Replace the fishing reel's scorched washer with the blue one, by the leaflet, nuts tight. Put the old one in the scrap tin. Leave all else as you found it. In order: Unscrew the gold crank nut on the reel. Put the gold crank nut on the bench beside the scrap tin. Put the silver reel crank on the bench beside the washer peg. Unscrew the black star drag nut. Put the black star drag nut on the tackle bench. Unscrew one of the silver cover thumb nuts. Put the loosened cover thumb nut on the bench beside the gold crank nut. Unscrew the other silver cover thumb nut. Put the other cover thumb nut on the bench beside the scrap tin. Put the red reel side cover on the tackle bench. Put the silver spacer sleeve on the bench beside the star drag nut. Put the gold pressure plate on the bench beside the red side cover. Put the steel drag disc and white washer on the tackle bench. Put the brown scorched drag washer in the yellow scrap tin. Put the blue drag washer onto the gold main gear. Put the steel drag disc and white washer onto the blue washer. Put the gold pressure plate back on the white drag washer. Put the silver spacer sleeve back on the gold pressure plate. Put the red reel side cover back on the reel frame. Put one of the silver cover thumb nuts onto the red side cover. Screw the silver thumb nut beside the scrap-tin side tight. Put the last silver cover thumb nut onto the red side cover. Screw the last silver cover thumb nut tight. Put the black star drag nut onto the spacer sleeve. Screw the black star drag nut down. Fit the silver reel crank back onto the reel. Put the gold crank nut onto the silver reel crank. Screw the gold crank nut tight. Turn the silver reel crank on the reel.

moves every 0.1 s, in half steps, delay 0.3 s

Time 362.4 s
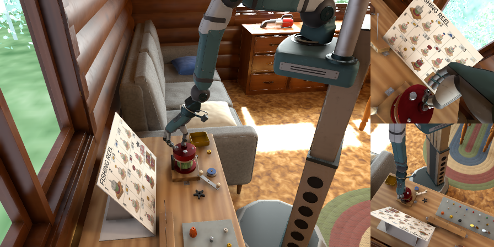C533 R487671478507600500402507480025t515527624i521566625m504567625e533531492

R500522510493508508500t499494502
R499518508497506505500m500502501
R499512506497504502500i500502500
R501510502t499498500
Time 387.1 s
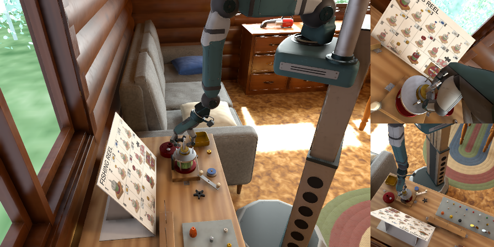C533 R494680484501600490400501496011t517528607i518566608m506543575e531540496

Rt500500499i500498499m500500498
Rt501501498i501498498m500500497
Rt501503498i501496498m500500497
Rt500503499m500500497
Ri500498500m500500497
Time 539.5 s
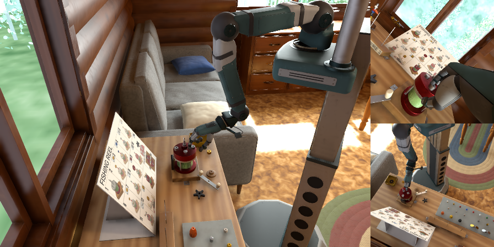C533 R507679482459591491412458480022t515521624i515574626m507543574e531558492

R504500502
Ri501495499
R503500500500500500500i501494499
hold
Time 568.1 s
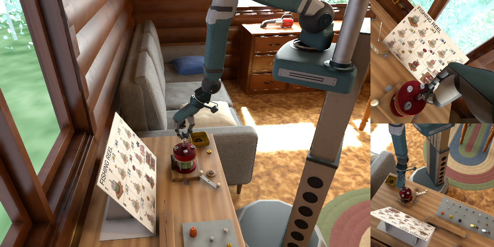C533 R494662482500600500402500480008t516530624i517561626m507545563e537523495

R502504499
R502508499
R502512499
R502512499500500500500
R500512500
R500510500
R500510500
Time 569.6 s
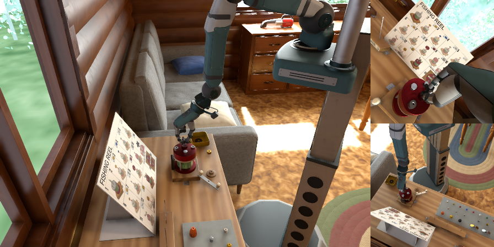C533 R494669482500600500402500480008t516530624i517561626m507545563e534529494

Rt501508498i500492498
Rt499500500i500500501
Rt500498500i500502500
Rt500496500i500504500
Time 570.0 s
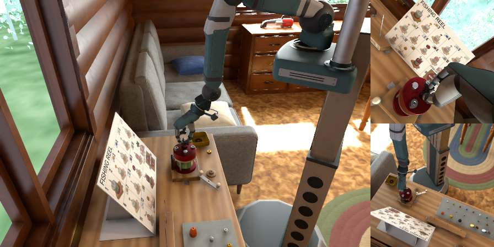C533 R494670482500600500402500480008t516530624i517560626m507545563e534530494

Rt500490500i500512499m500500502
Rt500482499i500521498m500497504
Rt500487500i500515499m500498507
Rt499495500i499506500m499499507
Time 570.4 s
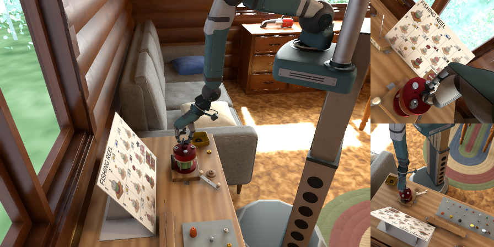C533 R494670482500600500402500480012t516527624i516563626m507545563e534530494

Rt499501500m499501506
Rm500501504
R501500502i500499500
R506500501
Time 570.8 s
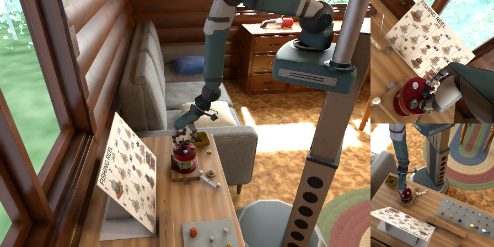C533 R494670482500600500402500480035t515512624i516581625m507542570e534531494

R508500501m500500501
R510500503
R510500503
R511502501
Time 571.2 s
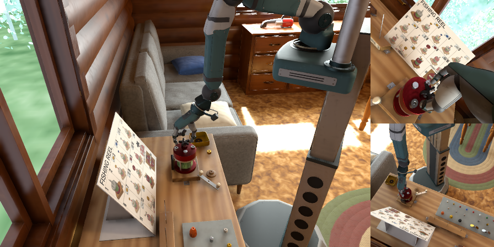C533 R495670482500600500402500480033t515514624i515580626m507543574e534531494

R507502509500502500500
R500500523500504500500
R499500531500506500500
R509500534500508500500
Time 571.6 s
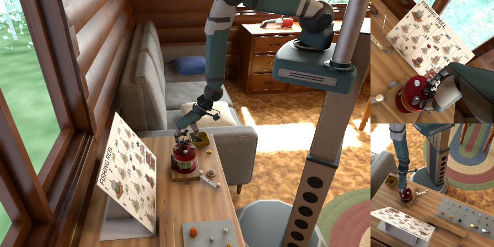C533 R497671482500600500402500480033t515514624i515580626m507543574e534530494

R523500530
R535500519
R538500506
R535500493499498498500i499497499
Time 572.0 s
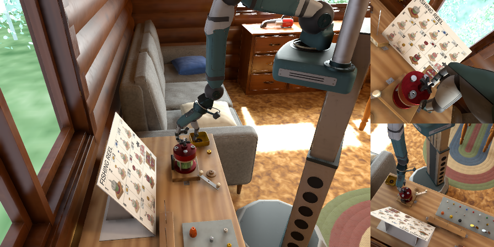C533 R497671488500600500401500484033t515514624i516580626m507543574e533530497

R528500481500494500500
R518500468500490500500i500496499
R504500464500490500500i501497500
R489500463500492500500
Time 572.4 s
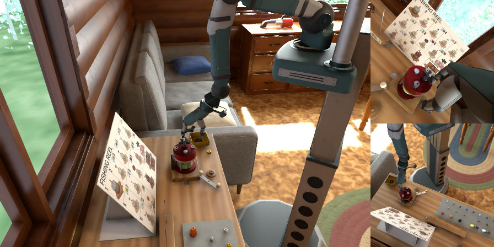C533 R504671489500600500401500484034t515514624i515582625m507543574e533530498

R475502468500494500500
R466500479i501503501
R461500492500500500500i501506501
R461500508500504500500i500508501
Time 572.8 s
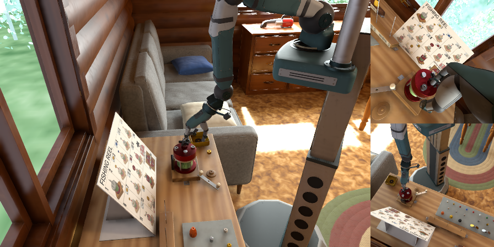C533 R506671483500600500402500479030t515514624i515575624m507543574e534530493

R467500523500508500500i499508501
R480500533500510500500i499506500
R496500536500508500500
R511500537500508500500
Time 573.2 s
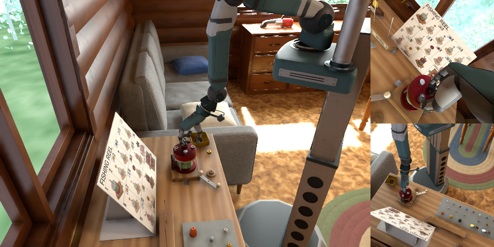C533 R499671481500600500402500478031t515514624i516577625m507543574e534531493

R523500530500506500500i499499500
R533500520
R538500506i499497500
R537502492500496500500i499495500
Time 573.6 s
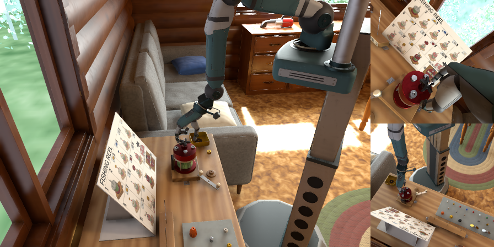C533 R498671487500600500401500484034t515514624i516583625m507543574e533531497

R527502479500494500500i500494500
R518500468500492500500i501494500
R504500464500490500500
R490500462500490500500i502498500
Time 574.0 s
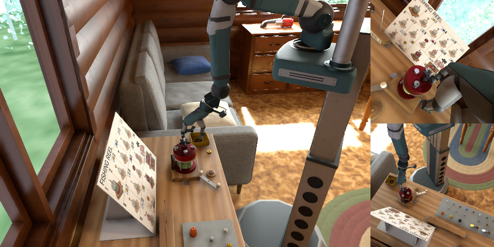C533 R504671489500600500401500484035t515514624i514584625m507543574e533530498

R475500468
R464500480i501503500
R461502492
R461500508500504500500i499507501
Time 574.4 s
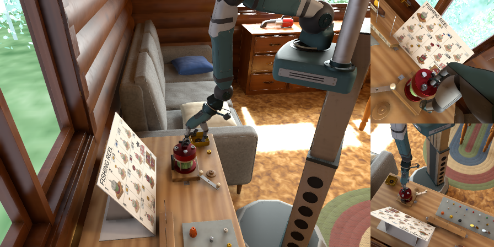C533 R506671483500600500402500478030t515514624i515575625m507543574e534530493

R470500523500506500500i499508501
R483500534500508500500
R497500538500508500500i499504500
R510500535500508500500
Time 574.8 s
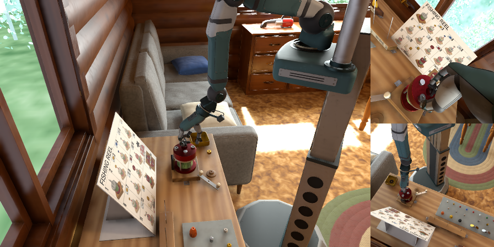C533 R499671481500600500402500478031t515514624i516576625m507543574e534531493

R523500530500506500500
R533500520i499499499
R538500506500500500500i499497499
R535500493500496500500
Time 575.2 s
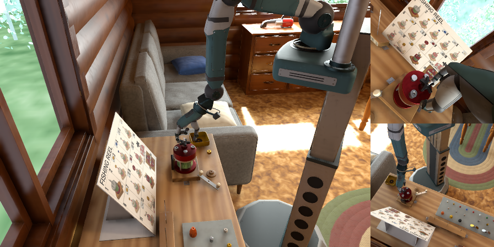C533 R498671487500600500401500484034t515514624i515583626m507543574e533531497

R528500481500494500500i500495500
R519500470500492500500i501495500
R504500464500490500500i502495500
R489502460500490500500
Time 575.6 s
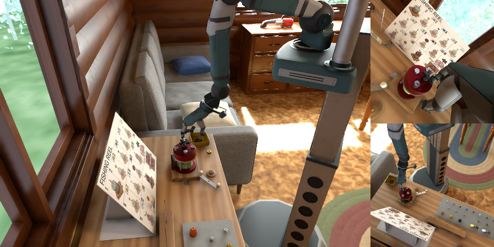C533 R504671489500600500401500484034t515514624i514583625m507543574e533531498

R479502466i502501501
R476500478i501503501
R475500491i500505501
R476500498i500505500
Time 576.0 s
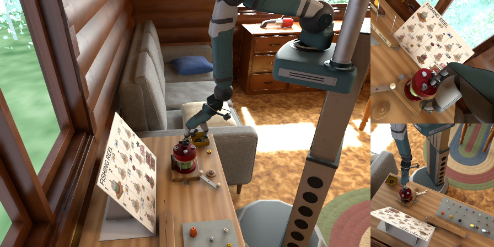C533 R506671483500600500402500478030t515514624i515575625m507543574e534531493

R478500504500502500500i500506500
R479500509i499506500
R481500512500504500500
R485500517500504500500
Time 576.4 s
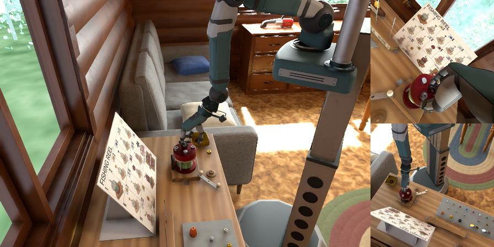C533 R501672480500600500403500477031t515514624i516576625m507543574e534531492

R488498514500504500500
R493498511
Ri497503500
hold
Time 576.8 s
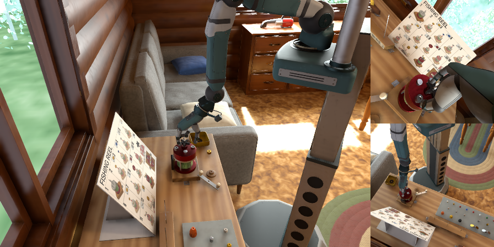C533 R498672482500600500402500479032t515514624i516579625m507543574e534531494

hold
Ri497504500
R497500510i497504500
R497500515500504500500
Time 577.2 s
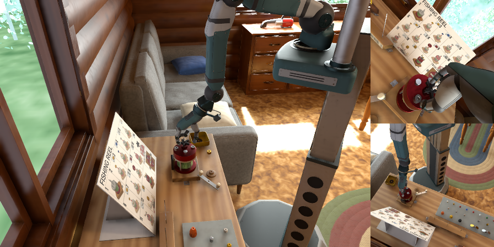C533 R497672482500600500402500480032t515514624i516579626m507543574e534531494

R495500519
R496500521500506500500i496504499
R498500520
hold
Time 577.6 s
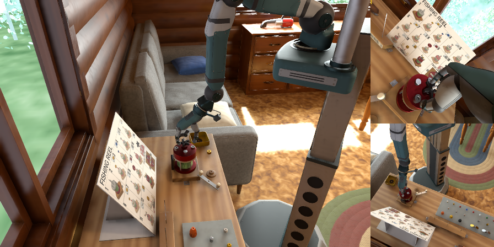C533 R497672483500600500402500480032t515514624i516579626m507543574e534531494

hold
R498500517i495501500
R498500520500504500500
hold
R500500520i495500499
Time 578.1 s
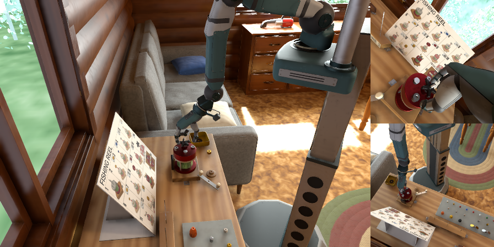C533 R497672484500600500402500481033t515514624i516581625m507543574e534531495

hold
Ri494499499
R498500517
R499500511500502500500i494498499
R498498504500500500500i494498499
R496490501
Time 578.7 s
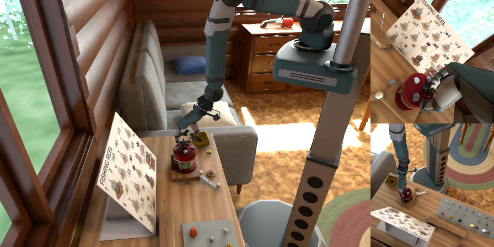C533 R497672484500600500402500481033t515514624i516582625m507543574e534531495

R493482501i497498500
R496486501500502500500i498498500
R498494501500500500500i499498500
Ri501500500
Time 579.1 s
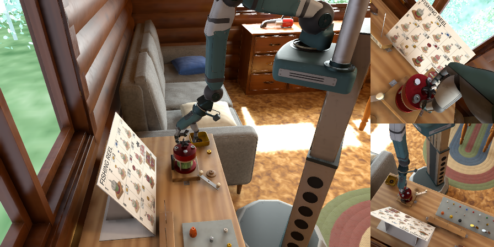C533 R496671483500600500402500480033t515514624i513580625m507543574e534531495

Ri502500500
R501498502t501505500i502494500
R500486500t500505500i501495500
R500476500t500505500i500495500
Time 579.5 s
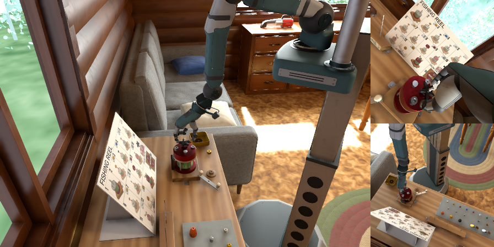C533 R496669483500600500402500481032t515514624i513579625m507543574e534529495

R505470493501494502500t500504500i500495500
R513472487504490502500t500503500i500496500
R523484477508482504500t500503500
R529498469512474506500t500503500i500496500
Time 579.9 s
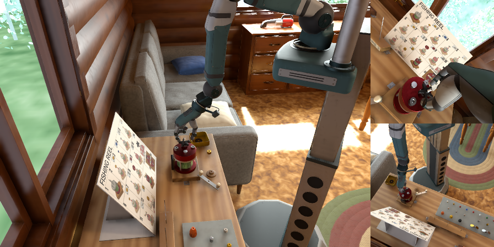C533 R496667483500600500402500481025t515519624i515574625m507543574e535527495

R536508464513470507500t501511498i502488497m500500498
R537510463513468507500t500503500i500497500m500501500
R538512460513468507500t499498501i499505501m500500501
R539512459513468507500t499495501
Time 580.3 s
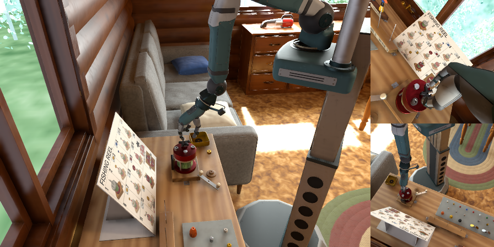C533 R500663479497600505405499468019t515522624i515570625m507543574e537523491

R540514461513468507500
R539518462512468509500t500499500
R539528462512468509500
R536540462512468509500
